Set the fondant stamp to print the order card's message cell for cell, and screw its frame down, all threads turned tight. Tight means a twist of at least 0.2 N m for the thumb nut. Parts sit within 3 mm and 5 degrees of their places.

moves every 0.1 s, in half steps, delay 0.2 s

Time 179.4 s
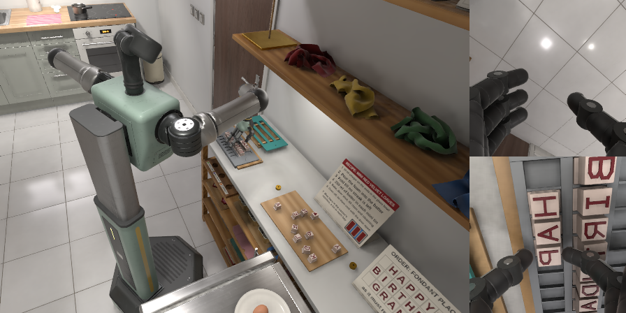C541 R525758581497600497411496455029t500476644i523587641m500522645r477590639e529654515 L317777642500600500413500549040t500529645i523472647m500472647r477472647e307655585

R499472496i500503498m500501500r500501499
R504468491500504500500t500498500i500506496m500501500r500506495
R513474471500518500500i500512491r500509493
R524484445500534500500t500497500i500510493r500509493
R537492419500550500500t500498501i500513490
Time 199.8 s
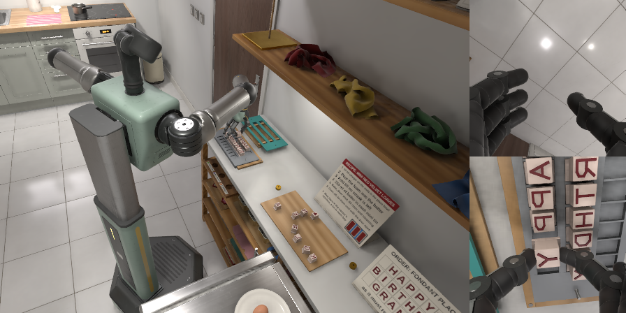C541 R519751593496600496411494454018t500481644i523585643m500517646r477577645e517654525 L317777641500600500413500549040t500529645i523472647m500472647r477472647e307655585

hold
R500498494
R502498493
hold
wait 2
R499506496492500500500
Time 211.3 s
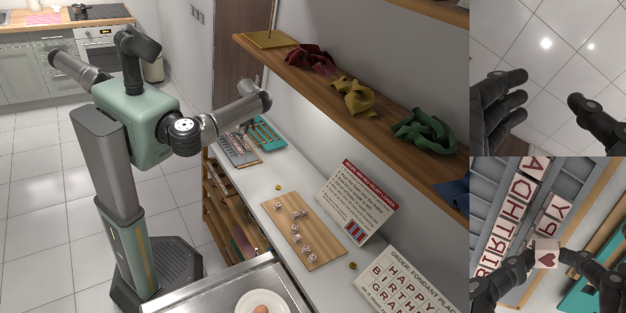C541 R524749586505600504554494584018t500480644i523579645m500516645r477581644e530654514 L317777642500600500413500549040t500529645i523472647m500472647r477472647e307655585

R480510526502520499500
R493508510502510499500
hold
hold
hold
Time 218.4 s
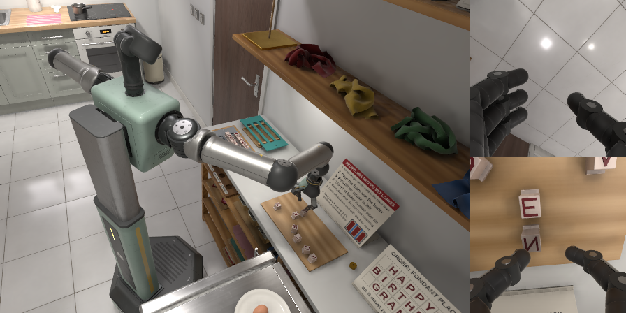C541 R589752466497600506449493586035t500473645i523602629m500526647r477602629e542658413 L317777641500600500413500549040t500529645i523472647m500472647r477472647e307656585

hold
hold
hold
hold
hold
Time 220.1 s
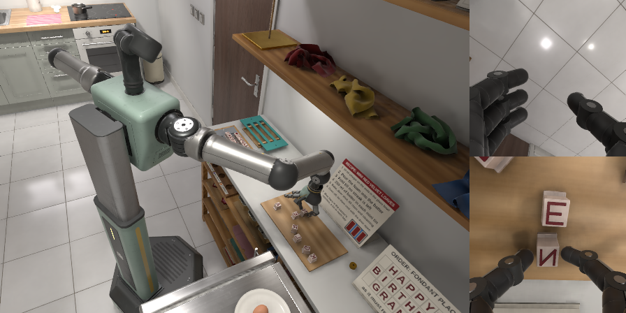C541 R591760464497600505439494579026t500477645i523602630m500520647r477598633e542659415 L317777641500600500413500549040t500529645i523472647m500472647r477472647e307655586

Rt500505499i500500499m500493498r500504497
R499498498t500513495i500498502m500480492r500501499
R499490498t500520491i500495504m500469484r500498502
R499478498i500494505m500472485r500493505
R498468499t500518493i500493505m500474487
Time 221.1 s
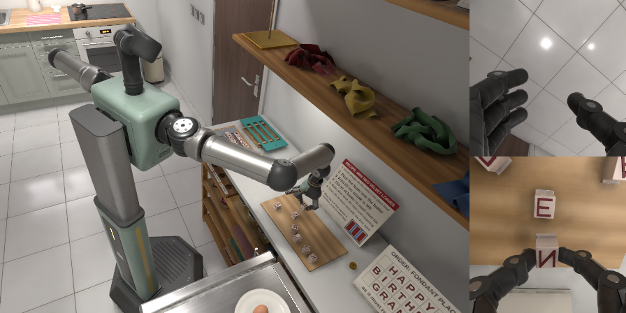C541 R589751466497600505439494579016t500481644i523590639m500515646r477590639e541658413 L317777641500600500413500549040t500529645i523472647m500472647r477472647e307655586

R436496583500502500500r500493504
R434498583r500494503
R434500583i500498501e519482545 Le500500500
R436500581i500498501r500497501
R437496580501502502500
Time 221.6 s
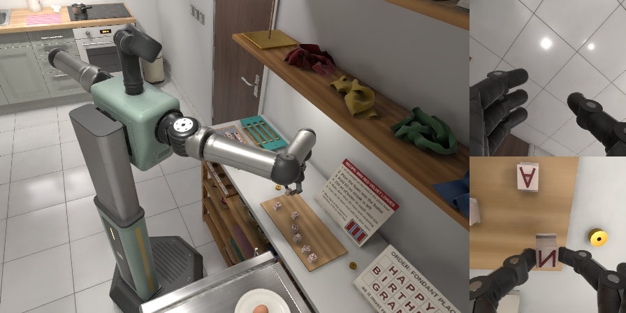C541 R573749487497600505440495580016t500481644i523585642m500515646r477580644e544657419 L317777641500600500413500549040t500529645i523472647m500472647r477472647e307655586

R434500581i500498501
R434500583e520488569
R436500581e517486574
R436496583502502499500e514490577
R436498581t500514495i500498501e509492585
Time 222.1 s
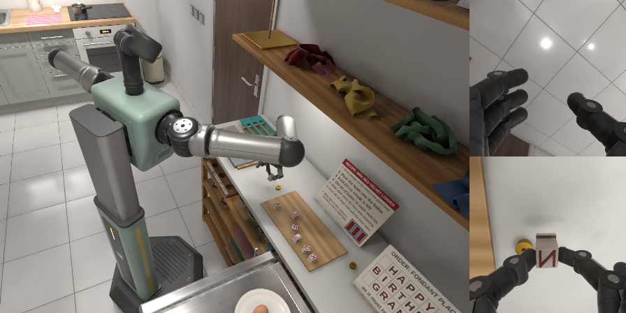C541 R555750509497600504441495580016t500481644i523583643m500515646r477578645e550653435 L317777641500600500413500549040t500529645i523472647m500472647r477472647e307655586

R435500579
R434498583
R436498581501502502500
R434498581
R436498581i500499500m500479491e486498591
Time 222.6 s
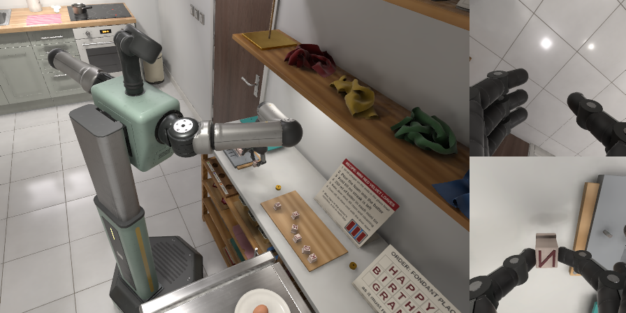C541 R538749532498600504442495581016t500481644i523581644m500515646r477578645e552651458 L317777642500600500413500549040t500529645i523472647m500472647r477472647e307655585

R436498581e479498595
R437498578e474502593
R436500581502502501500i500498501m500480491e468502592
R437500578
R436498576
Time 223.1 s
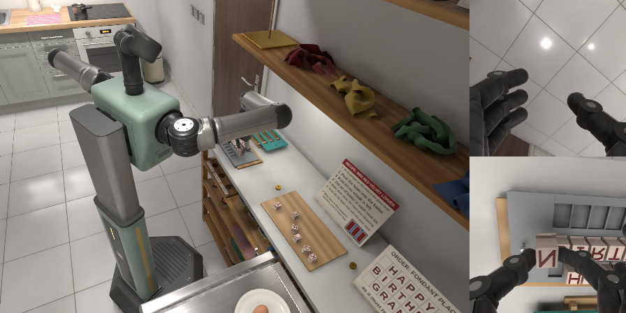C541 R520749554497600504443495582016t500481644i523580644m500515646r477578645e547651484 L317777642500600500413500549040t500529645i523472647m500472647r477472647e307655585

R441500571500502500500
R449502562t500513495
R463506544
R480510524
R493508510
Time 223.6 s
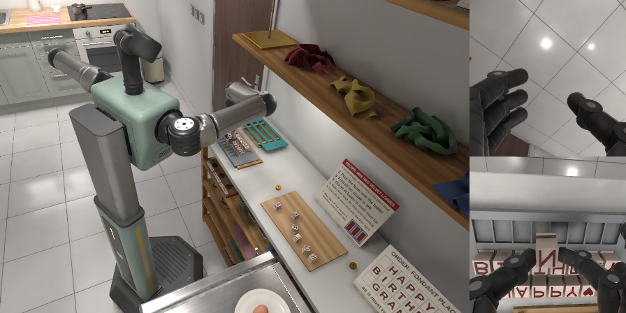C541 R504750574497600504444495583016t500481644i523578645m500515646r477578645e536653506 L317777642500600500413500549040t500529645i523472647m500472647r477472647e307655585

hold
hold
hold
hold
hold
R501498496
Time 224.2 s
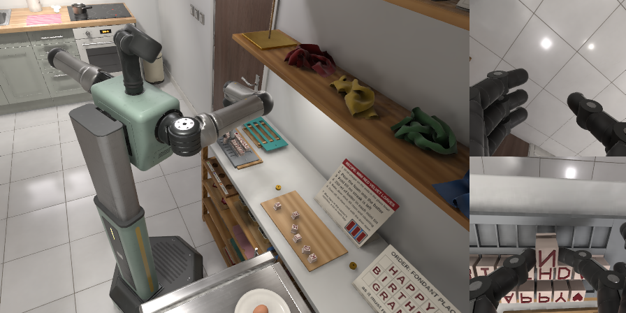C541 R502752577497600505444495583016t500481644i523578645m500515646r477578645e533654510 L317777642500600500413500549040t500529645i523472647m500472647r477472647e307655585

hold
hold
hold
R501506498506504500500
R501514498515506500500
R502518493516504499500
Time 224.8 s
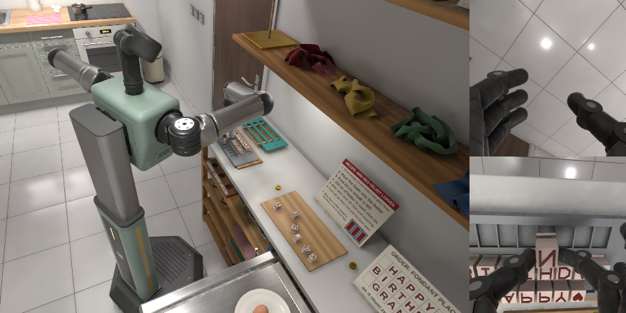C541 R502751577497600505444495583016t500481644i523578645m500515646r477578645e533654510 L317777641500600500413500549040t500529645i523472647m500472647r477472647e307655585

R502516493516502499500
R501514496510502499500e511508488
R499514496e500506500
R496508495502500499500e501506502
R498504492e502502499
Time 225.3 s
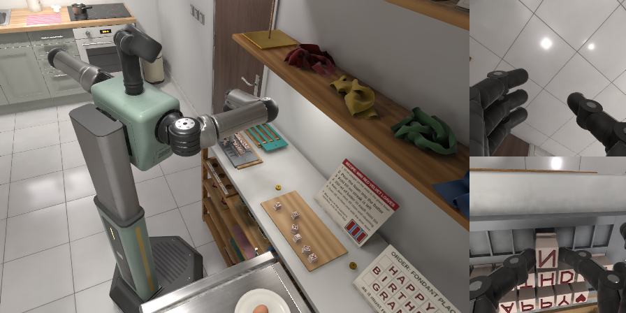C541 R503756576498599517447484583016t500481644i523578645m500515646r477578645e538658504 L317777641500600500413500549040t500529645i523472647m500472647r477472647e307655585

R500502494496500501500
R501504498488500501500t500510496m500485494
R501508502480500502500t500503499m500495498
R501510504478500502500t500499500m500499500
R501506502486500502500m500499500
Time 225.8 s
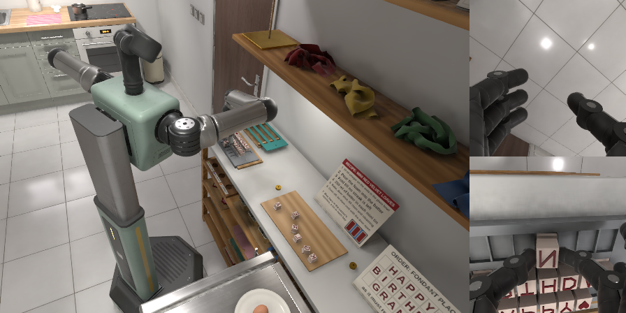C541 R502758576498599514447487584016t500481644i523578645m500516646r477578645e536658506 L317777641500600500413500549040t500529645i523472647m500472647r477472647e307655585

R498498499t500499500m500500499
R498494494t500499500m500501500
R499492496t500497500m500502500
Rt500494500i500508496m500506500r500508496
Ri500514492r500516491
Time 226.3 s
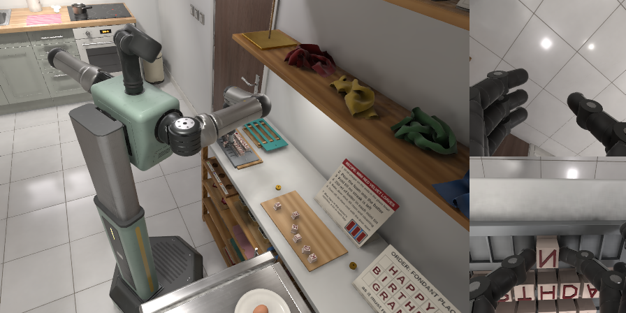C541 R502759577497600503447496585021t500480644i523578645m500518646r477578645e532658511 L317777642500600500413500549040t500529645i523472647m500472647r477472647e307655585

Rt500497500i500517489r500517490
Ri500516489r500516490
R501496496i500512492r500510492
R501490496i500508494r500507494
R499484498
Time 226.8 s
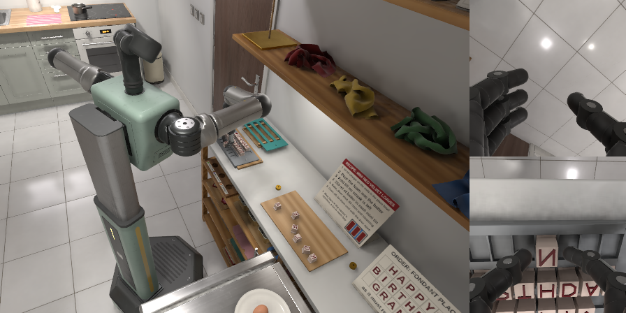C541 R502758577497600503447496585031t500475645i523594636m500524646r477595635e532658512 L317777642500600500413500549040t500529645i523472647m500472647r477472647e307655585

R499476498r500503498
R502470493500498500500t500498500i500501499m500502500
R512472478500492500500
R523480458502484499500
R535490434502474499500i500502498
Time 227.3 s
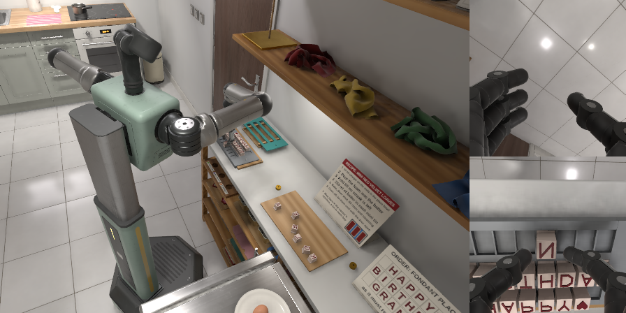C541 R502754577497600503446495584032t500474645i523601630m500524646r477603629e533656511 L317777642500600500413500549040t500529645i523472647m500472647r477472647e307655585

R547496416500468500500e544482429
R549498409500464500500e541482424
R550498405500462500500e537486419
R552498404500462500500e532488416
R551500409500464500500
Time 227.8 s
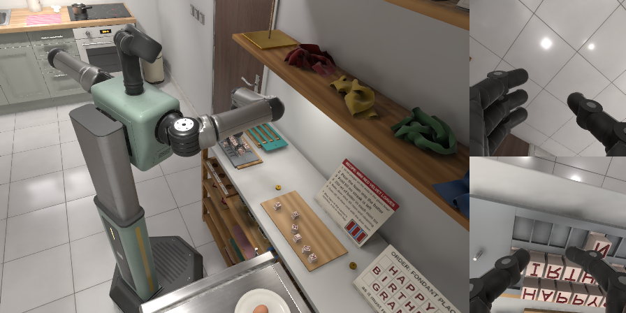C541 R512751559496600503427495569035t500473645i523601631m500526646r477602629e543651494 L317777641500600500413500549040t500529645i523472647m500472647r477472647e307655585

R552500406499462498500
R552498406499462498500
R552500406500464500500
R552500404500464500500e507494407
R550500405499462498500
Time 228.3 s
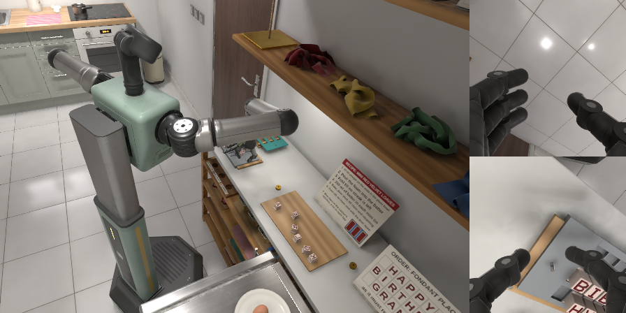C541 R526751534495600502408495539035t500473645i523601631m500526646r477602629e551649469 L317777642500600500413500549040t500529645i523472647m500472647r477472647e307655585

R550498407499462498500
R552500406500464500500
R552500406500462500500
R552500404499462498500
R552498404499462498500e476510415
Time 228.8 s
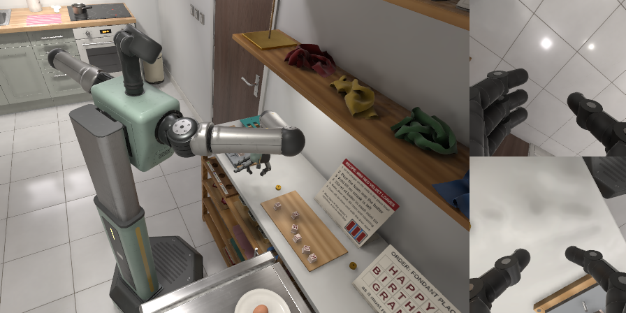C541 R540751509494600500400494505035t500473645i523601631m500526646r477602629e551650441 L317777642500600500413500549040t500529645i523472647m500472647r477472647e307655585

R550500405498462499500e475512426
R550500407498464501500
R550502411500466500500
R544504421499468498500
R530510444499476498500
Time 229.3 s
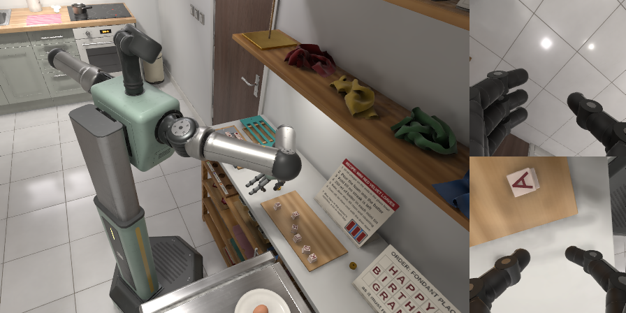C541 R554751484494600498405494470035t500473645i523601631m500526646r477602629e544654418 L317777641500600500413500549040t500529645i523472647m500472647r477472647e307655585

R515516467499486498500
R506512484
hold
R500498500500500500500
R499498498
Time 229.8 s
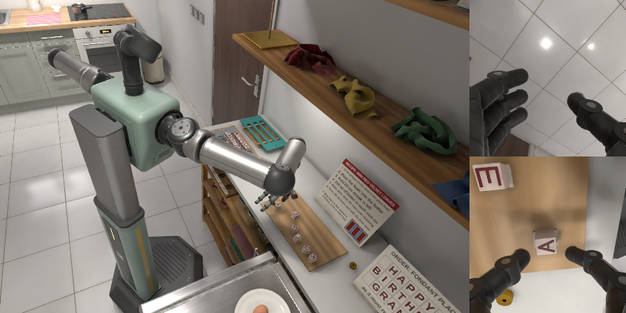C541 R561754471495600498412494453035t500473645i523601631m500526646r477602629e539659409 L317777641500600500413500549040t500529645i523472647m500472647r477472647e307655586

hold
R499500498t500501500i500502498m500499500
R499510498498498501500t500502499i500501499m500496499
R499522498t500508498i500499501m500487497r500498502
R499524498500498500500t500501500i500502498m500499500r500500499
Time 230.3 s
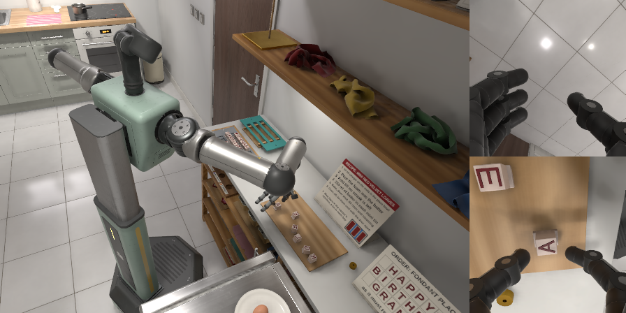C541 R561754471495600498412494453035t500473645i523601631m500526646r477602629e539658409 L317777641500600500413500549040t500529645i523472647m500472647r477472647e307655586

R501520498t500506499i500501499m500492498r500499501
R499514498t500498501i500503497m500502502r500501499
R499508498t500502501m500498501
R499502498500500500500t500499501m500501501
Rt500510498i500501499m500486495r500500499
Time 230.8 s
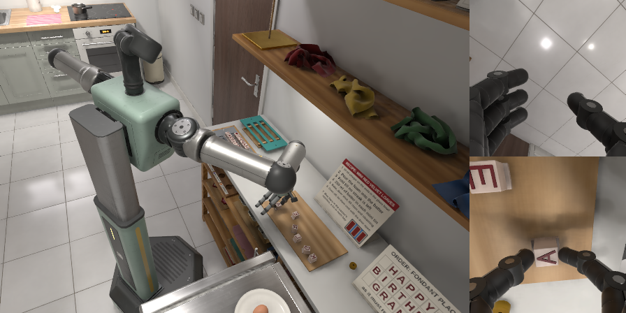C541 R562759471495600497413494452023t500477644i523599632m500518645r477600632e540659411 L317777641500600500413500549040t500529645i523472647m500472647r477472647e307655586

R498500499t500519493i500498502m500473487r500497502
R499498498t500501500i500503497m500499500r500503498
R499490498t500509497i500502498m500488496r500503497
R499478498t500517493i500499500m500475489r500502499
R498468499t500522490i500494505m500468482r500496503
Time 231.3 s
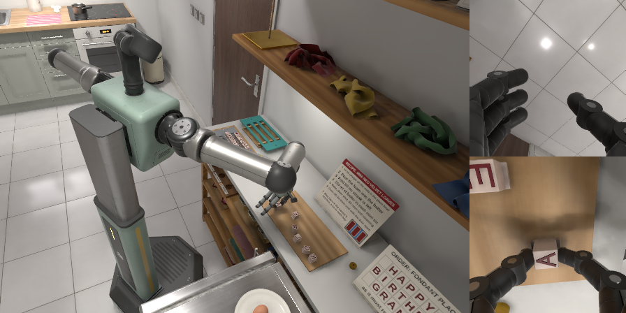C541 R562760471495600496413494452019t500479644i523598633m500516645r477596635e540659411 L317777641500600500413500549040t500529645i523472647m500472647r477472647e307655586

R496462501i500494505m500469483r500495504
R488464518t500522491i500494505r500494504
R478468540i500493505r500494504
R463482567i500493504r500495503
R452492586i500494504r500494504
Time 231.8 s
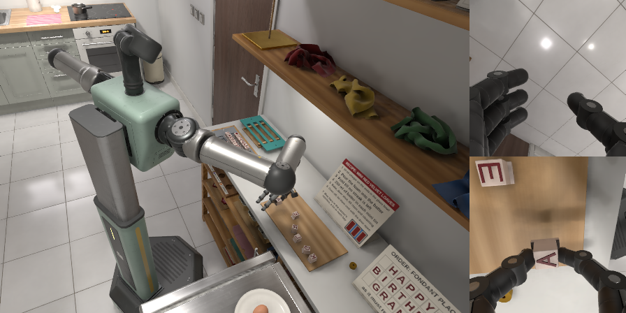C541 R560752473495600497413494452017t500480644i523594636m500515645r477593637e540658410 L317777641500600500413500549040t500529645i523472647m500472647r477472647e307655586

R446498594i500494503m500469484r500494504
R445500592t500521491i500494503
R444498597e528474600
R446498594501502502500i500495502m500470484r500500499e522476606
R445498592t500520492i500495502m500470485r500501499e515484604
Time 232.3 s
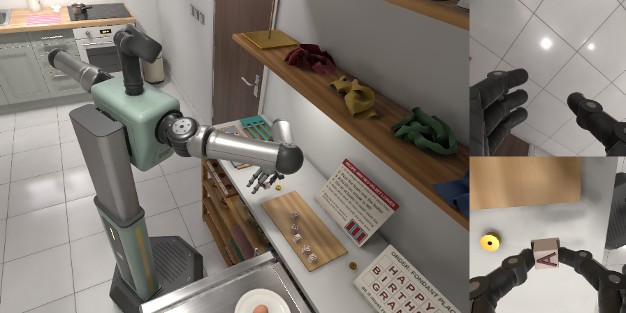C541 R548749495495600496413494452017t500480644i523584642m500515645r477585642e548652429 L317777642500600500413500549040t500529645i523472647m500472647r477472647e307655586

R446498594r500500499e509490606
R448498594m500471485r500497502e503492605
R444498597r500496502e496498609
R447500592r500496502e488500605
R447498592r500498501e481498603
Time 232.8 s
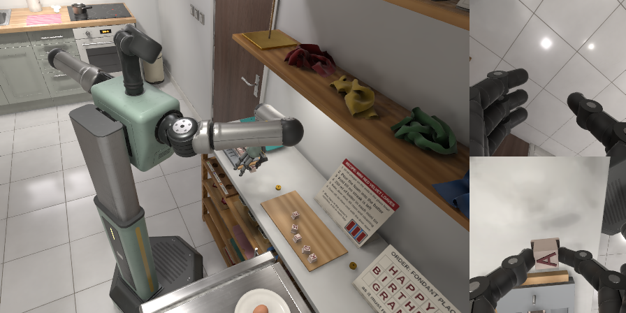C541 R533749522495600496412493453017t500480644i523578645m500515645r477584643e552648459 L317777642500600500413500549040t500529645i523472647m500472647r477472647e307655585

R445498592502502501500t500519492m500472486r500498501e475500601
R447498592
R447498592
R448500589500500500500
R449500585
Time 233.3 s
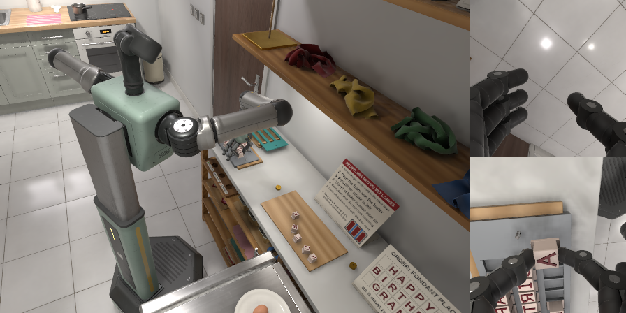C541 R518749548495600496412493454017t500480644i523578645m500515645r477579645e546648487 L317777642500600500413500549040t500529645i523472647m500472647r477472647e307655585

R455502575
R468506555
R482510530502502499500
R493508510
hold
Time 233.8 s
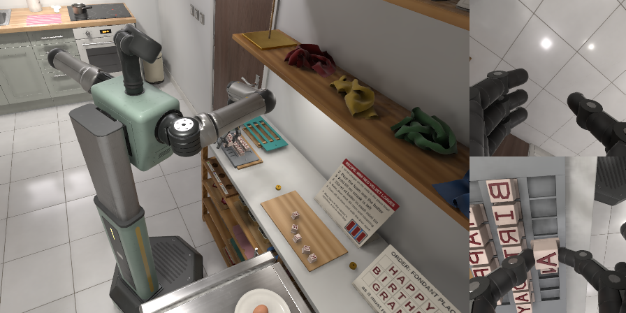C541 R506750570495600495412493454017t500480644i523578645m500515645r477579645e534651508 L317777642500600500413500549040t500529645i523472647m500472647r477472647e307655585

hold
hold
R500504494510500499500
R500510492520500498500
R501516489525502499500
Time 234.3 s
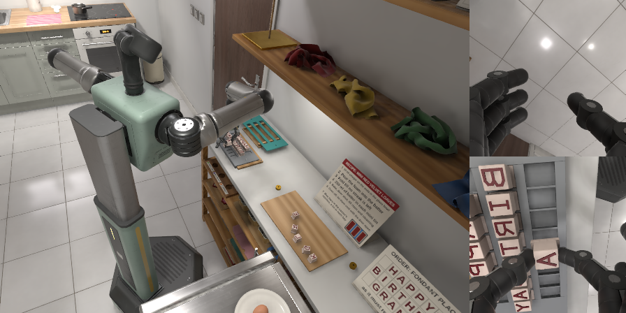C541 R505751571495600496411494454017t500480644i523578645m500515645r477579645e533652510 L317777641500600500413500549040t500529645i523472647m500472647r477472647e307655585

R501518489524502497500e526512461
R500520492516500498500
R499516496
R498510494
R498504494
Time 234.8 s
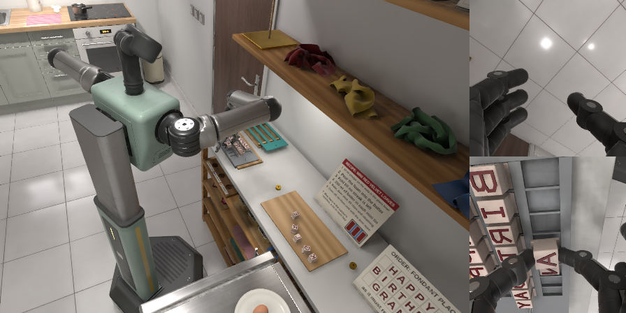C541 R505756570497599515411504455017t500480644i523578645m500515645r477579645e540655500 L317777641500600500413500549040t500529645i523472647m500472647r477472647e307655585

R500502494494500502500
R501504498488500501500t500515495m500478490
R501506504482500503500t500505498m500492497
R501508504480500504500t500499500m500500501
R499504502486500502500m500501500
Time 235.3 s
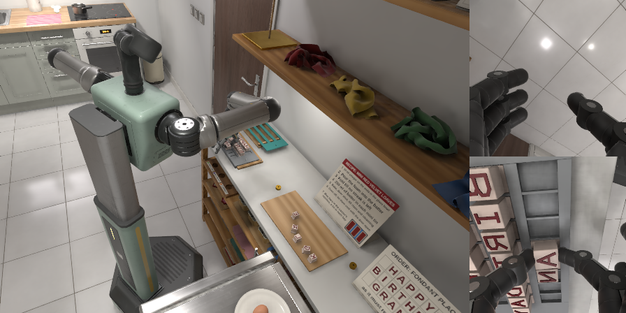C541 R505758570496599511411501454018t500480644i523578645m500515645r477579645e539656502 L317777641500600500413500549040t500529645i523472647m500472647r477472647e307655585

Rt500499500
R499498496t500499500m500500499
R498494494t500497500m500502499
Rt500495500m500503500
Rm500503500
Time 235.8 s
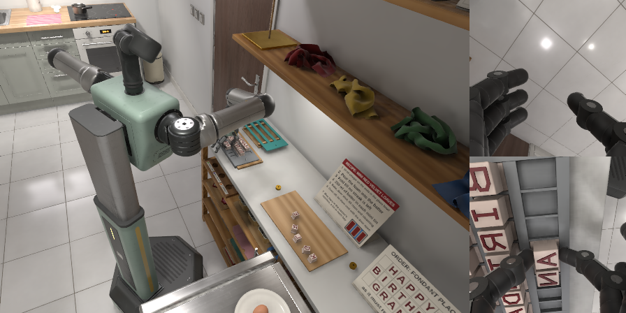C541 R504759571495600501411496455022t500478644i523578645m500518646r477579645e535656508 L317777642500600500413500549040t500529645i523472647m500472647r477472647e307655585

Rt500496500
hold
hold
hold
R502492499
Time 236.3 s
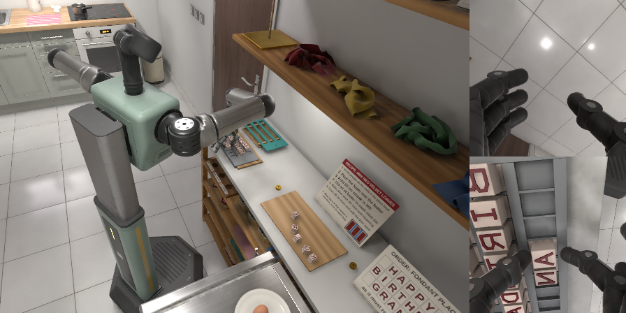C541 R504758570495600501411496455028t500474644i523578645m500521646r477579645e535655508 L317777642500600500413500549040t500529645i523472647m500472647r477472647e307655585

R502484499
R501474498t500499500
R502470493t500499500i500507497m500503500r500507496
R510474476500496500500t500499501i500515492m500504501r500513492
R521482457500492500500t500500501i500516490m500504501r500517489
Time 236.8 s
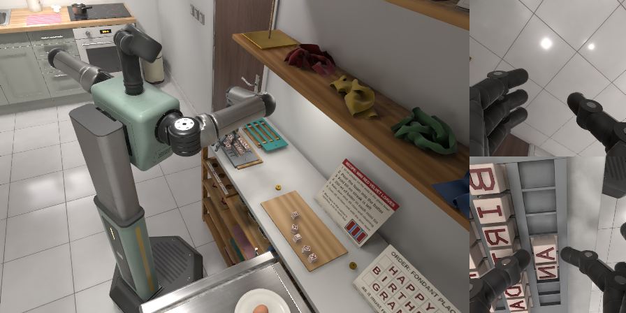C541 R505755571495600501411496455030t500473644i523578645m500521646r477579645e535654507 L317777642500600500413500549040t500529645i523472647m500472647r477472647e307655585

R535488434500490500500t500500501i500515490m500503501r500515490
R545494417500486500500i500511492r500512491e537484431
R550498407500484500500
R554500404498484501500i500505496m500501500r500504496
R554500404498482499500
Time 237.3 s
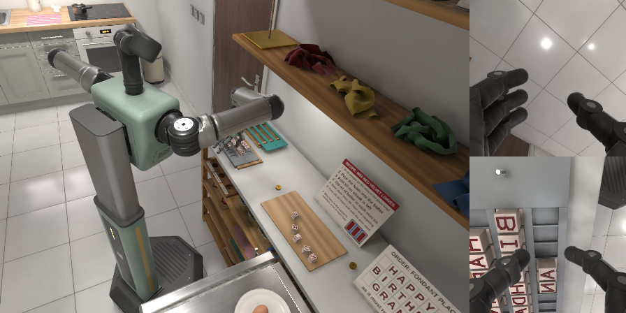C541 R512751557495600500415496448035t500473645i523598633m500525647r477598633e543650495 L317777642500600500413500549040t500529645i523472647m500472647r477472647e307655585

R552500404499482498500r500502499
R552498404500484500500e519492405
R552500404498484501500e512490411
R553500402498482499500
R554500404498482499500
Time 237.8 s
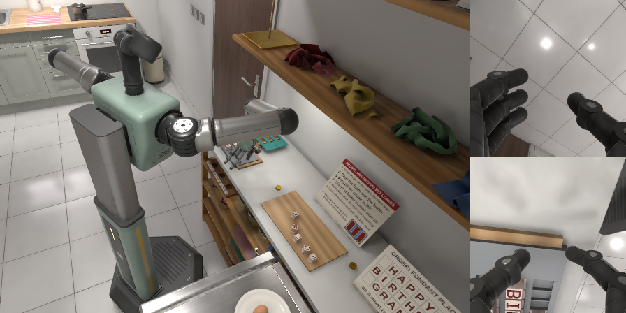C541 R526751532495600499424496435035t500473645i523603629m500526647r477603629e551648469 L317777641500600500413500549040t500529645i523472647m500472647r477472647e307655585

R553500402498484499500
R554498404499484498500
R553500400499484498500
R552500404500484500500
R553500402498482499500
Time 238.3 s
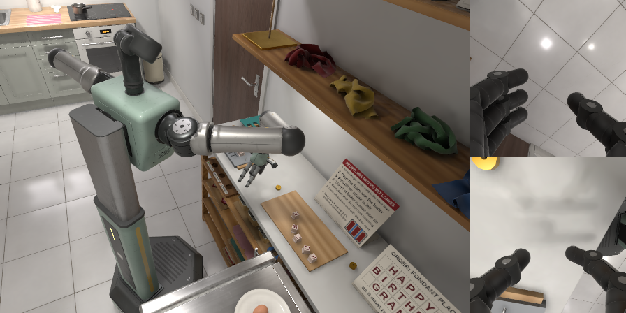C541 R541751506496600497436495423035t500473645i523603629m500526647r477603629e551649441 L317777642500600500413500549040t500529645i523472647m500472647r477472647e307655585

R553500402498482499500
R553500402498484499500
R552500404499484498500
R552498404499482498500
R550498407498482499500
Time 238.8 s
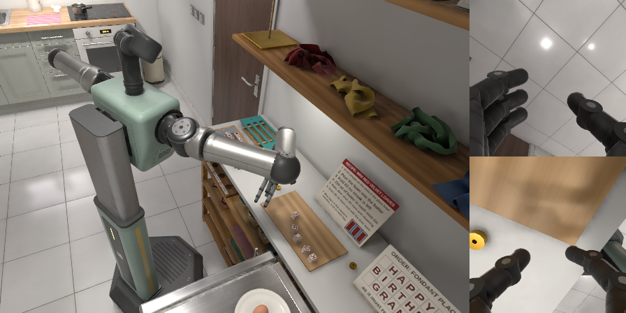C541 R555751480496600496449494414035t500473645i523603629m500526647r477603629e543656416 L317777641500600500413500549040t500529645i523472647m500472647r477472647e307655586

R542500420498486499500
R533500434498490499500
R532498443499490498500
R533498439499488498500
R536502428498488499500
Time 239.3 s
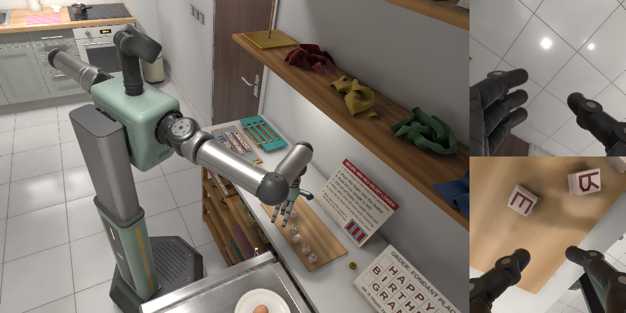C541 R567751458497600495461494408035t500473645i523603629m500526647r477603629e534662402 L317777641500600500413500549040t500529645i523472647m500472647r477472647e307655586

R535506434498490499500e487488485 Le499500498
R523514456499492498500
R510514476
R504506491
R499500498500500500500
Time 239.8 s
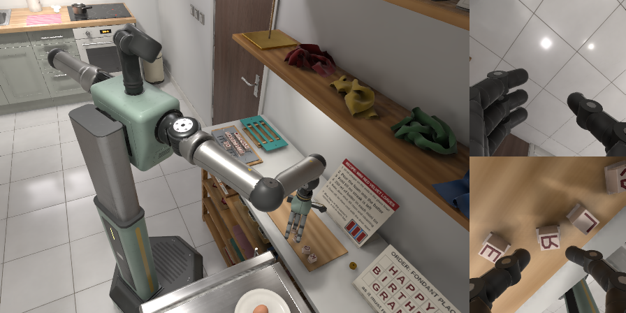C541 R576753443498600494471494404035t500473645i523603629m500526647r477603629e529661396 L317777641500600500413500549040t500529645i523472647m500472647r477472647e307655585

hold
hold
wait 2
R498500501
hold
hold
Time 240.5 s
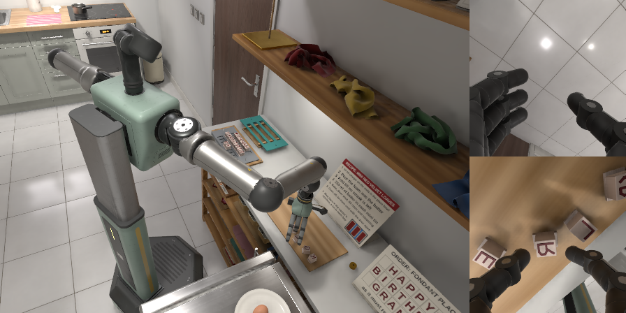C541 R577754442498600494471494404035t500473645i523603629m500526647r477603629e529662396 L317777641500600500413500549040t500529645i523472647m500472647r477472647e307655586

hold
R498512499500498500500t500502500m500498500
R496522499498496501500t500506499i500499501m500491498r500498502
R496524499t500502500i500499500m500498500r500499500
R498520501t500507498i500499501m500491497r500498501
R499514498t500501500i500501499m500501501r500501499
